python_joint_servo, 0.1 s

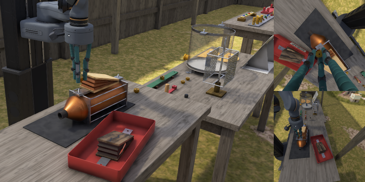R joints 21 31 23 126 -9 37 -140, 388 -288 186, 0 1 -100, -98 19 0, 25. Torso joints 839. Base. Camera 994 -1246 638, -33 85 -40, 92 39 6
arm.servo_j([0.368, 0.539, 0.406, 2.191, -0.161, 0.638, -2.449])
arm.gripper.move(0.025)
torso.move(0.839)
base.move(0.000, 0.000, 0.000)

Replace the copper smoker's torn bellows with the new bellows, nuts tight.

arm.servo_j([0.363, 0.554, 0.460, 2.220, -0.135, 0.538, -2.432])
arm.gripper.move(0.016)
